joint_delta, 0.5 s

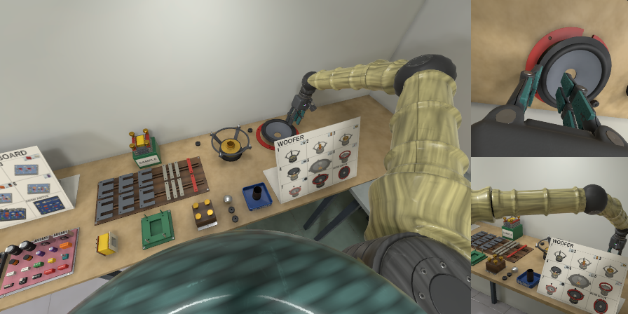R joints 97 53 44 64 -54 -58 -6, 816 -607 94, -1 17 -99, -2 99 17, 38. Torso joints 784. Base. Head -19 52. Camera 122 -27 846, 58 -20 -79, -33 -94 0

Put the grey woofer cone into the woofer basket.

R488498504474513494476500 B500500500
